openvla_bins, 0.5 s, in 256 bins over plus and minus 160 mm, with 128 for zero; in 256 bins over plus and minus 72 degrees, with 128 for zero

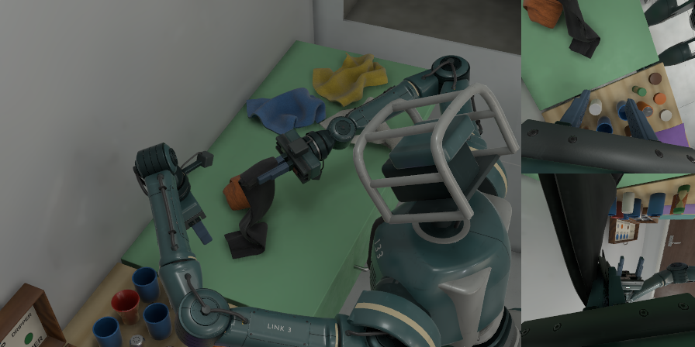R 0 6 1754, -85 46 -27, 53 73 -43, 4. L -123 108 1619, 31 61 73, 46 58 -68, 56. Base. Camera 2174, -8 -72 -68

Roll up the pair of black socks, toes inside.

126 116 118 159 113 135 0 128 128 128 128 128 128 130 128 128 128
